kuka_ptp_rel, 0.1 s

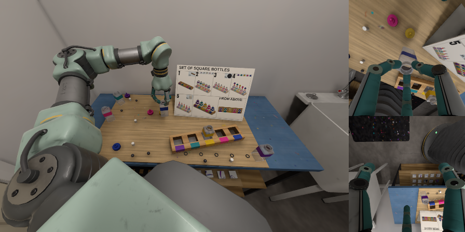R joints -7 112 22 117 -101 112 87, 335 -419 278, 0 0 -100, 0 100 0, 142, tips 0 -82 147, 71 41 147, -71 41 147. L joints 102 61 -95 108 -121 114 12, 456 341 169, 0 0 -100, 100 5 0, 25, tips 0 20 146, 19 -10 146, -17 -10 146. Torso joints 344. Base. Head 32 47. Camera 92 43 558, 57 37 -73, 54 -84 0

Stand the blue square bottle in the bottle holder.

L: PTP_REL {A1 -0.49, A2 -4.07, A3 0.45, A4 -2.76, A5 0.08, A6 -0.03, A7 2.73}
L: GRIP(10.2)
